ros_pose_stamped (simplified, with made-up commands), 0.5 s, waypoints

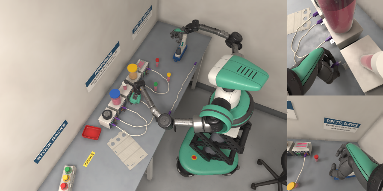R 558 -339 263, 15 34 -93, 91 -42 0, 16, tips 17 25 106, 17 69 107, 6 43 74, -10 40 66, -22 39 60. L 660 145 34, 20 -46 -87, -1 -89 46, 3, tips 18 -34 107, 18 -58 108, 6 -45 63, -10 -43 56, -22 -41 51. Base. Camera 87 978 1594, 28 -48 -83, -88 -47 -3
right_pose: {position: {x: 0.5580, y: -0.3394, z: 0.2630}, orientation: {x: -0.828, y: -0.528, z: -0.159, w: 0.103}}
right_gripper: {position: 0.0158}
right_thumb: {thumb_x: 0.0173, thumb_y: 0.0253, thumb_z: 0.1060}
right_index: {index_x: 0.0171, index_y: 0.0688, index_z: 0.1074}
right_middle: {middle_x: 0.0065, middle_y: 0.0435, middle_z: 0.0745}
right_ring: {ring_x: -0.0099, ring_y: 0.0405, ring_z: 0.0657}
right_little: {little_x: -0.0215, little_y: 0.0389, little_z: 0.0597}
left_pose: {position: {x: 0.6599, y: 0.1451, z: 0.0336}, orientation: {x: 0.966, y: 0.021, z: 0.100, w: 0.238}}
left_gripper: {position: 0.0027}
left_thumb: {thumb_x: 0.0181, thumb_y: -0.0336, thumb_z: 0.1066}
left_index: {index_x: 0.0184, index_y: -0.0579, index_z: 0.1076}
left_middle: {middle_x: 0.0064, middle_y: -0.0447, middle_z: 0.0627}
left_ring: {ring_x: -0.0101, ring_y: -0.0429, ring_z: 0.0560}
left_little: {little_x: -0.0217, little_y: -0.0415, little_z: 0.0511}
base: {forward: 0.0000, left: 0.0000, turn_left: 0.000}

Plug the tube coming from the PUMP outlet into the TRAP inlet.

right_pose: {position: {x: 0.5579, y: -0.3393, z: 0.2631}, orientation: {x: -0.828, y: -0.528, z: -0.159, w: 0.103}}
right_thumb: {thumb_x: 0.0171, thumb_y: 0.0252, thumb_z: 0.1057}
right_index: {index_x: 0.0169, index_y: 0.0688, index_z: 0.1073}
right_middle: {middle_x: 0.0065, middle_y: 0.0435, middle_z: 0.0746}
right_ring: {ring_x: -0.0099, ring_y: 0.0405, ring_z: 0.0653}
right_little: {little_x: -0.0215, little_y: 0.0392, little_z: 0.0596}
left_pose: {position: {x: 0.6694, y: 0.1456, z: 0.0348}, orientation: {x: 0.965, y: 0.029, z: 0.108, w: 0.237}}
left_gripper: {position: 0.0000}
left_thumb: {thumb_x: 0.0181, thumb_y: -0.0378, thumb_z: 0.1051}
left_index: {index_x: 0.0193, index_y: -0.0530, index_z: 0.1049}
left_middle: {middle_x: 0.0064, middle_y: -0.0445, middle_z: 0.0629}
left_ring: {ring_x: -0.0103, ring_y: -0.0432, ring_z: 0.0559}
left_little: {little_x: -0.0211, little_y: -0.0406, little_z: 0.0517}
base: {forward: 0.0000, left: 0.0001, turn_left: 0.000}
